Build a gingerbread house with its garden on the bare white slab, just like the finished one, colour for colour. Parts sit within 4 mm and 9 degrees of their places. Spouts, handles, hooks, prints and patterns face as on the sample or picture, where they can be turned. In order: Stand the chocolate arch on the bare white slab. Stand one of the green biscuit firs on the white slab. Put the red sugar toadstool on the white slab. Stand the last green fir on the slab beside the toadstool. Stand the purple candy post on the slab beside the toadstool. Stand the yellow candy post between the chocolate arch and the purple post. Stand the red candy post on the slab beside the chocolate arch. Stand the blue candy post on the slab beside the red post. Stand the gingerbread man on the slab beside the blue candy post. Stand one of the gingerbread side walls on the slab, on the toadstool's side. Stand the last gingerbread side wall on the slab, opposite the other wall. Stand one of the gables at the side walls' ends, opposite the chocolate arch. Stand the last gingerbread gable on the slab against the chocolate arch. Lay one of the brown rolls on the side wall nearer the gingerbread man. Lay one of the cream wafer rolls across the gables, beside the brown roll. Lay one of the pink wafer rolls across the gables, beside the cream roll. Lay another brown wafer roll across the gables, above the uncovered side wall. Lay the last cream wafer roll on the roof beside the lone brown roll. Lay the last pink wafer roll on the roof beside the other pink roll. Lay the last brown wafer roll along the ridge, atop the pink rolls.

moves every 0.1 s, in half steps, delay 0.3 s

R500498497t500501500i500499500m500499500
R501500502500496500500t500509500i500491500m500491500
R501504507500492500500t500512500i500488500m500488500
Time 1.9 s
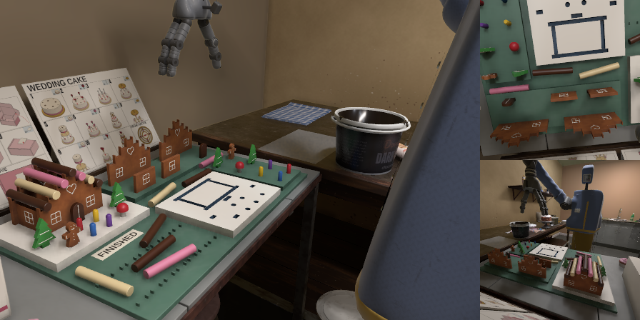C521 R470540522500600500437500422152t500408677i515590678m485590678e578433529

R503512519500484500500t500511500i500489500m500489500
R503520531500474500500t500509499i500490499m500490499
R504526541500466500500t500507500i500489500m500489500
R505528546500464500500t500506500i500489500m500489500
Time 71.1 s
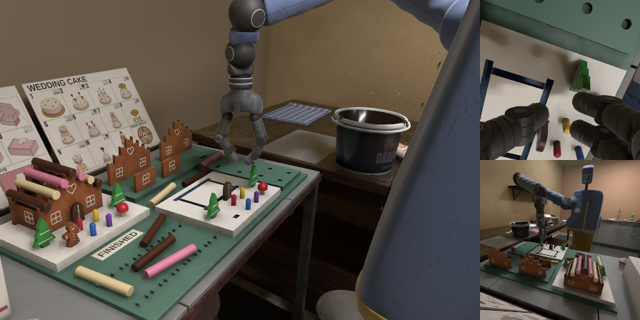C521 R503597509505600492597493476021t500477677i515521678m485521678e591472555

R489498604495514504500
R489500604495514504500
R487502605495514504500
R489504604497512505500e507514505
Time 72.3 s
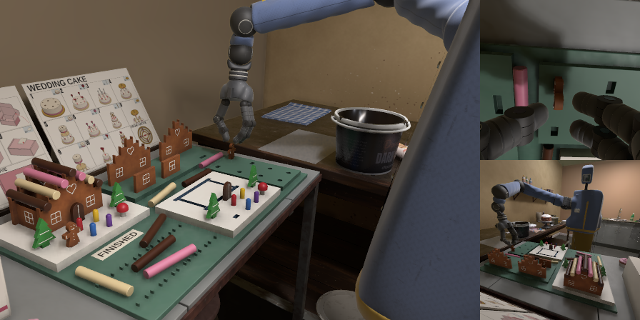C521 R497603566494598479588495453022t500477677i515521678m485521678e604484561

R499504496t500501500i500499500
R499514496502502499500t500504499i500497499m500498499
R500526497t500503500i500497500m500498500
R500534497t500503499i500498499m500497499
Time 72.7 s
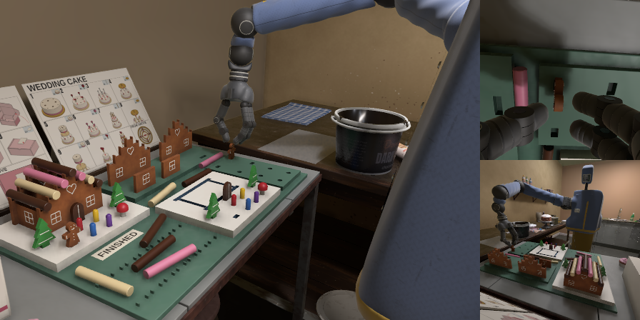C521 R497603567494598479588496453022t500477677i515521678m485521678e605484561

R500530497t500500501i500499500m500499500
R500518497t500503499i500498499m500499499
R502508496t500503501i500498501m500498501
R502502496t500505500i500496501m500497501
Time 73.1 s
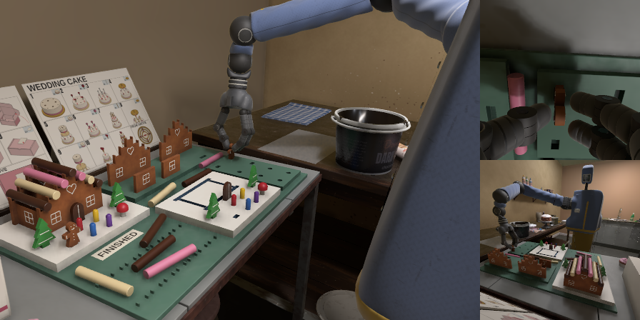C521 R497610566494598480588495452016t500480676i515519678m485519677e604487562

Rt500504501m500497501
Rt500505500i500495500m500495500
Rt500506500i500494500m500494500
Rt500502499i500499499m500499499
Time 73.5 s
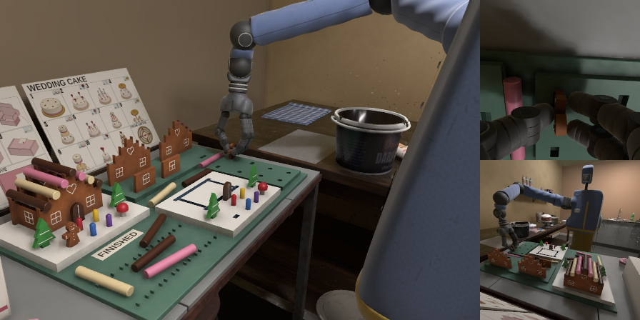C521 R497612566494598480588495452010t500484677i515516678m485517678e603489562

Rt500505497i500497498m500497498
R500492497t500508496i500494497m500495497
R500482497t500510496i500492497m500493497
R500470497
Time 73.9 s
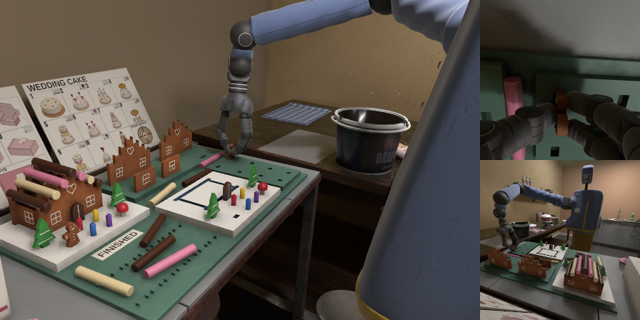C521 R497612566494598480588495452007t500486678i515514679m485515679e603489562

R500460494
R502448480e503474495
R502440462
R503448432
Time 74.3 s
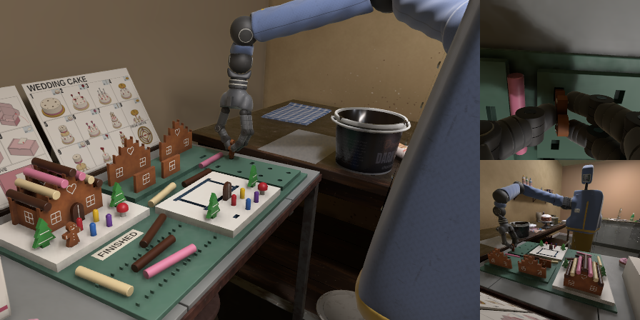C521 R497608566494598480588496452005t500487677i515514678m485515678e604488562

R505462410
R505478398
R506490395e502498499
R504494394e496498498
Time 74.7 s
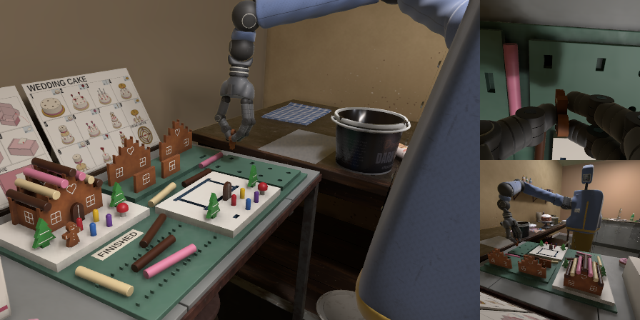C521 R497597555494598480588496452005t500487677i515514678m485515678e607482561

R504494394e492500499
R504494394e490502501
R504494394e484504500
R506494393e480502498
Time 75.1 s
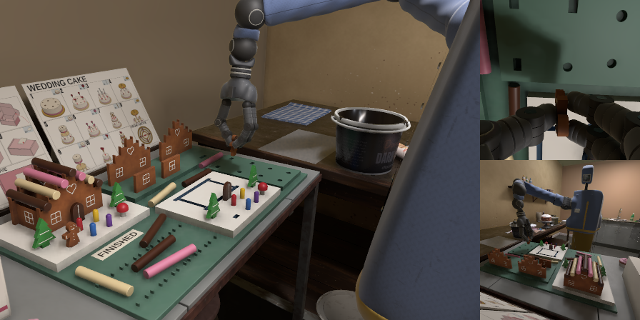C521 R498596533494598481588496452005t500487677i515514678m485515678e608480560

R504494394e477498498
R506496395e472500498
R504494397e469502497
R503496395e461500494
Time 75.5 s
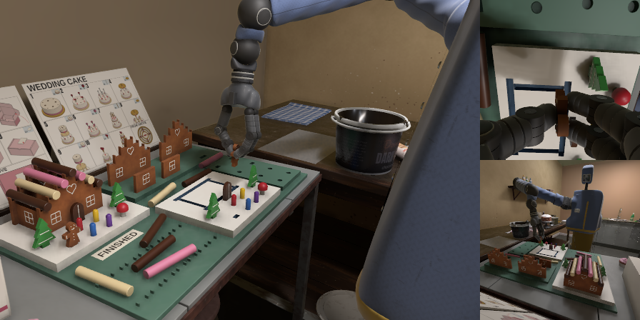C521 R499595510494598481588496452005t500487677i515514678m485515678e604480560

R504498394e454500492
R506504395e448504492
R505516398e447508493
R504534418e448522494
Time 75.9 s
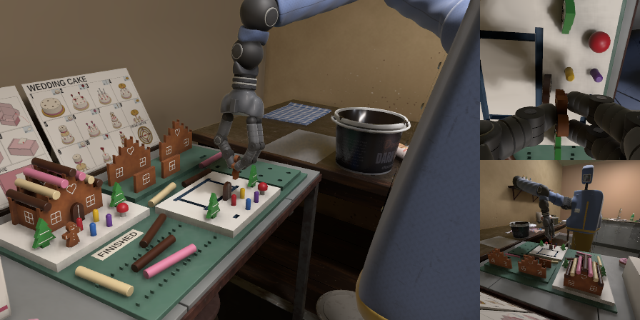C521 R500594485494598481588496452005t500487677i515514678m485515678e592478557

R504548439497500500500e456534498
R503544469
R502532490
R500514497
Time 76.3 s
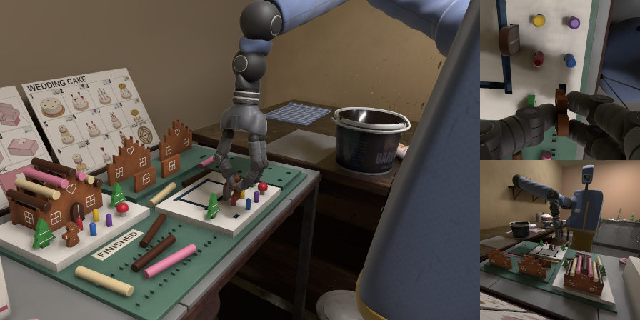C521 R501600468494598481588496452005t500487677i515514678m485515678e581479555

hold
hold
hold
R497502500500502497500
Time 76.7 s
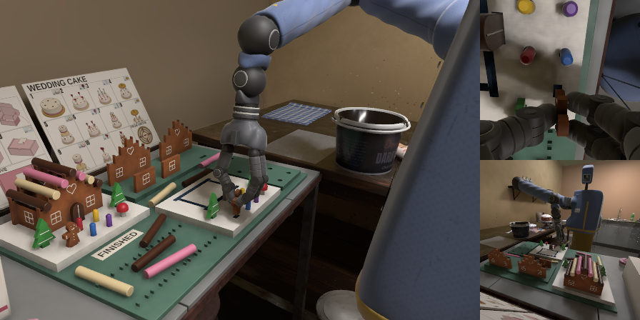C521 R501606466494598480588496452005t500487677i515514678m485515678e577484555

R496506501500502494500
R496506501
R500504500
R502504499500502500500
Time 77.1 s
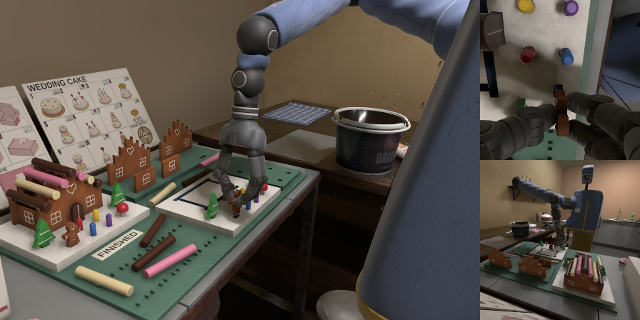C521 R500607466496598480587494451005t500487677i515514678m485515678e576485555

R500506497
R500510497
R500510497
R500508497
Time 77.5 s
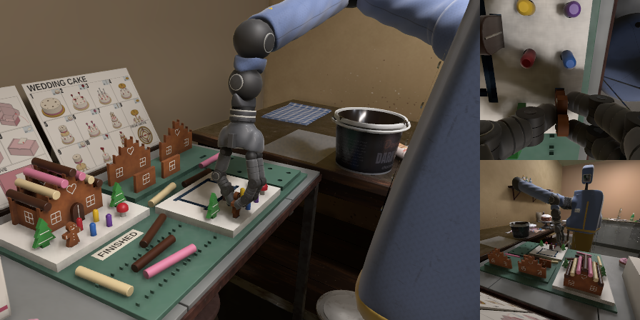C521 R500608466496598479587493451005t500487677i515514678m485515678e575486555

R500506497
hold
hold
hold
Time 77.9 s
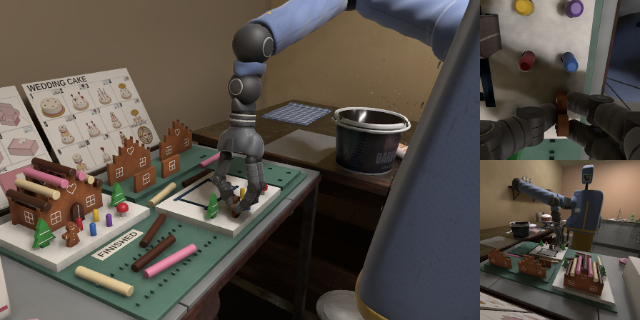C521 R500611466496598479587493451005t500487677i515514678m485515678e575488555

Rt500504498i500496498m500497499
R500496497t500501500i500499500m500499500
R500494497t500498500i500502500m500502500
R502492499t500497500i500503500m500503500
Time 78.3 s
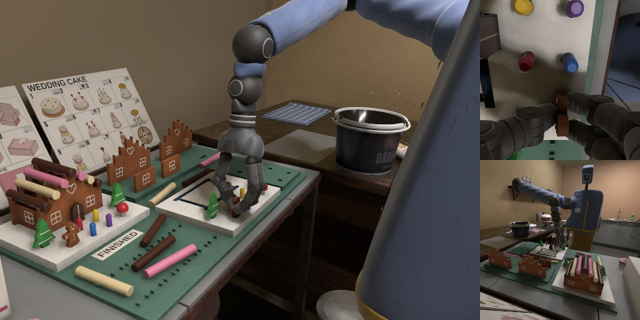C521 R500611466496598479587493451005t500487677i515514678m485515678e575488555

R502488499t500496500i500504500m500504500
R500478497t500494500i500504500m500505500
R496464498502500499500m500502500e506470495
R490450503504498499500
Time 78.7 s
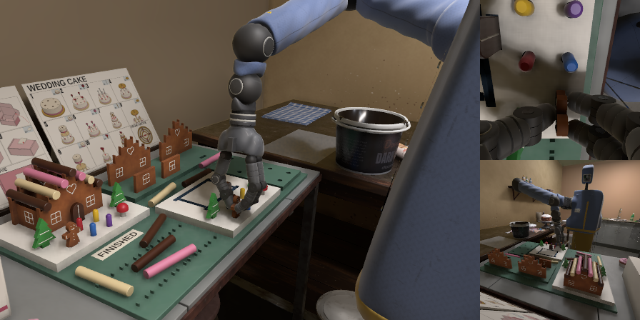C521 R500610466496598479587493451010t500484677i515516678m485517678e575487555

R469442516506498498500
R446442530506500498500t500498500i500502500m500501500
R427458541507500496500
R418478549507498496500e457478477
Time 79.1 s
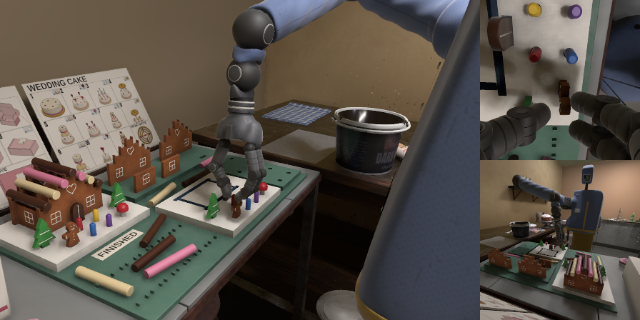C521 R499602468496598481587494451018t500479677i515520678m485520678e575481554

R414494550507498496500m500501500e450486475
R414502550507500499500e450492475
R415504548507500499500e447500474
R416504550509500498500e443502473
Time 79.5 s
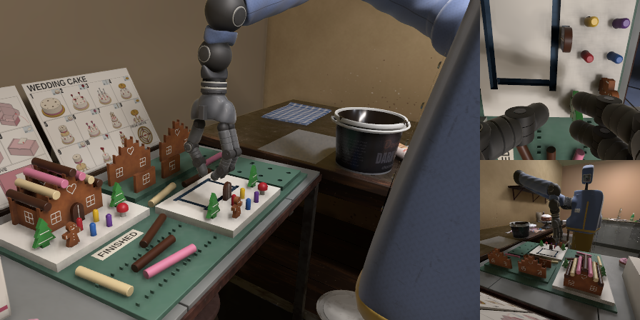C521 R480595479500599486587493452021t500477677i515521678m485521678e566474547

R415506551510500499500e440504470
R415504548510498499500e440504467
R415506548508498501500e438506464
R418510549507500499500e436508462
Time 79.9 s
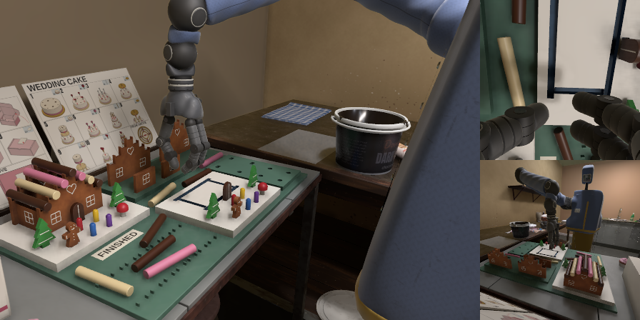C521 R464596490502599490587494451022t500477677i515521678m485521678e557473543

R427516544507500499500
R437522537508500501500
R464522520
R488522505504500502500
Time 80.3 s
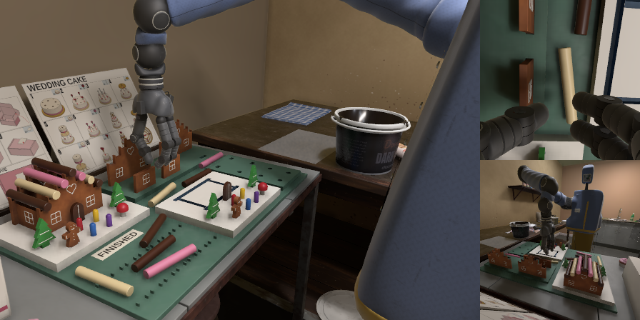C521 R445598501504600494587494452022t500477677i515521678m485521678e543474535

hold
R500502497
R500498497
hold
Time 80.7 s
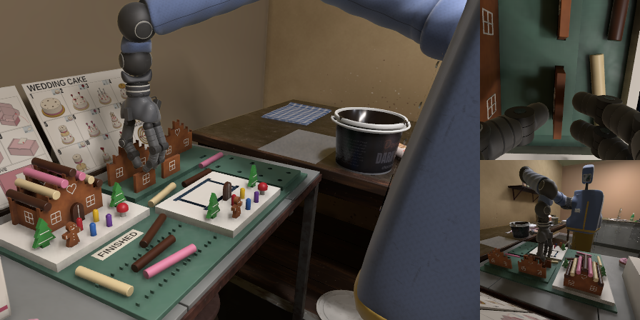C521 R439603505504600497588495452022t500477677i515521678m485521678e536477530

R500500497t500501500i500499500
R502512499502500499500t500504498i500497499m500497499
R503524497t500502500i500498500m500497500
R502530496502500499500t500504499i500497499m500497499
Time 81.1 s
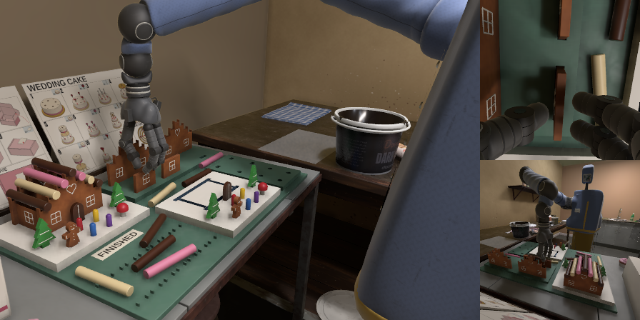C521 R439603505503600498588496452022t500477677i515521678m485521678e535477530

R500528497t500502500i500497500m500498500
R500518497t500504500i500495500m500496500
R500506497t500504501
Ri500496500m500496500
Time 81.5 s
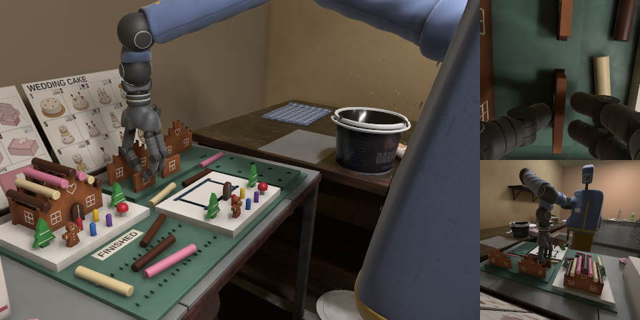C521 R439610505505600499587495452015t500481676i515518678m485519677e533481530

R500498497t500504500i500495500m500496500
Rt500501500i500495500m500496501
Rt500501499i500499500m500501500
R500496497t500506497i500497498m500497498
